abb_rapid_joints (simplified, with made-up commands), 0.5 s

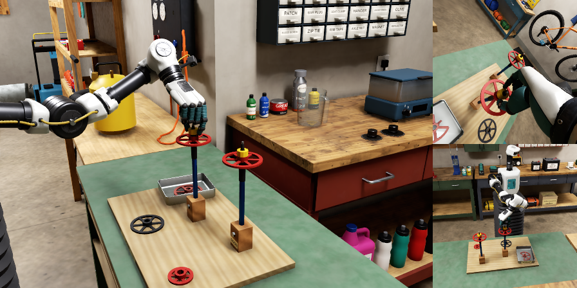R joints 71 -9 45 -42 -105 71, 656 -240 304, 0 0 -100, 23 -97 0, 18, tips 15 24 124, 15 70 125, 7 45 63, -10 43 56, -22 42 51. Torso joints 332. Base. Camera 129 -1136 650, 52 78 -35, 83 -56 -1
MoveAbsJ [71.4,-9.3,45.0,-42.1,-105.5,70.5], v10, fine, tool0;
g_MoveTo 17.8;
Set_thumb [14.8,24.5,124.1];
Set_index [15.0,69.7,125.0];
Set_middle [6.6,44.9,62.6];
Set_ring [-10.3,43.2,55.9];
Set_little [-22.0,41.7,50.5];
Set_torso [332.2];
Set_base [0.0,0.0,0.0];

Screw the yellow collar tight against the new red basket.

MoveAbsJ [60.3,-4.3,74.1,-18.8,-97.9,19.5], v300, fine, tool0;
g_MoveTo 18.8;
Set_thumb [14.9,23.1,124.1];
Set_index [15.0,69.8,125.0];
Set_middle [6.6,43.9,72.7];
Set_ring [-10.2,40.8,63.3];
Set_little [-21.1,39.7,56.3];
Set_base [-0.1,-0.2,0.0];
